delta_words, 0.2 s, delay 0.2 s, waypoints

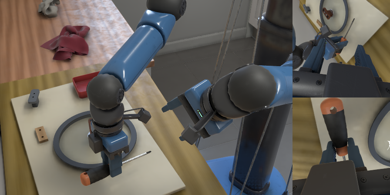R -93 700 615, 0 100 -4, -54 3 84, 26. L 60 529 588, -47 74 48, 52 67 -53, 60. Base. Camera 801, -1 62 78, 100 1 0

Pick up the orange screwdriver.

R right 5 up 19 away 19 tipnear 9 ccw 18 tipleft 1 close 26 L left 13 away 15 tipaway 0 B500500500
